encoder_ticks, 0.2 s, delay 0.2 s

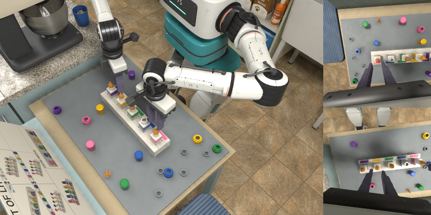R joints 102 -1 -94 73 -78 90 -97, 460 62 178, 0 0 -100, 17 99 0, 32. L joints 111 57 -105 106 102 -90 -122, 439 279 177, 0 0 -100, 17 -98 0, 32. Torso joints 327. Base. Camera 730 714 1019, -33 -46 -82, -82 58 1
3206,2041,980,2875,1166,3071,941,32,3314,2692,852,3258,3207,1029,662,32,327,0,0,2048

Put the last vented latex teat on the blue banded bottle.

3208,2041,981,2879,1166,3070,947,32,3317,2697,853,3267,3207,1027,666,32,327,51,3,2111
